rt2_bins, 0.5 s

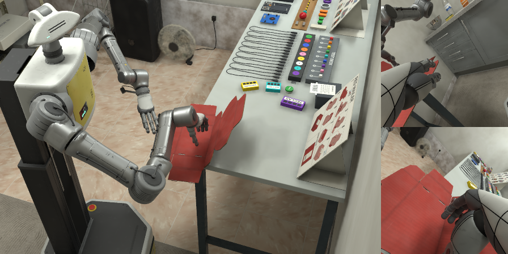R 526 133 896, 15 0 -99, 12 99 2, 69, tips 12 9 134, 24 93 136, 6 94 135, -11 95 131. L 272 262 815, 12 -25 -96, -40 87 -28, 39, tips 30 -105 101, 29 -155 104, 5 -166 110, -19 -156 105. Base. Camera 741 -1289 2240, -13 73 -67, 99 13 -4

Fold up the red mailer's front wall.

0 122 137 86 129 129 136 85 128 128 128 128 128 128 128 128 128 128 128 128 128 128 128 128 128 128 158 128 128 128 128 128 128 128 128 128 128 128 128 128 128 128
